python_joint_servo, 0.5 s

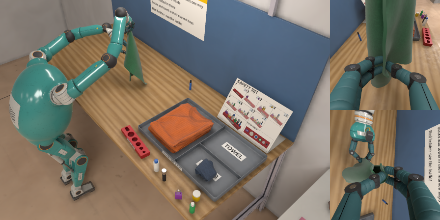R joints 133 45 -57 53 -83 88 -152, 641 -50 477, 45 44 -78, 82 14 55, 0, tips 0 -6 143, 12 6 145, -12 6 144. L joints 102 53 -57 74 -58 57 -132, 633 3 278, 18 -82 -54, -98 -19 -4, 1, tips 0 8 143, 12 -9 145, -12 -10 145. Torso joints 428. Base. Camera -298 -1716 1488, 44 59 -68, 80 -60 -1
right.servo_j([2.315, 0.793, -0.994, 0.925, -1.447, 1.541, -2.652])
right.gripper.move(0.000)
right.move_thumb(0.000, -0.006, 0.143)
right.move_index(0.012, 0.006, 0.145)
right.move_middle(-0.012, 0.006, 0.144)
left.servo_j([1.781, 0.922, -1.002, 1.298, -1.015, 0.994, -2.311])
left.gripper.move(0.001)
left.move_thumb(0.000, 0.008, 0.143)
left.move_index(0.012, -0.009, 0.145)
left.move_middle(-0.012, -0.010, 0.145)
torso.move(0.428)
base.move(0.000, 0.000, 0.000)

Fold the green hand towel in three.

right.servo_j([2.317, 0.829, -1.002, 0.994, -1.456, 1.534, -2.345])
right.move_thumb(0.000, 0.009, 0.134)
right.move_index(0.012, -0.006, 0.139)
right.move_middle(-0.012, -0.005, 0.140)
left.servo_j([1.824, 0.972, -1.030, 1.363, -1.074, 0.997, -2.253])
left.gripper.move(0.000)
left.move_thumb(0.000, -0.008, 0.135)
left.move_index(0.012, 0.004, 0.140)
left.move_middle(-0.012, 0.003, 0.140)
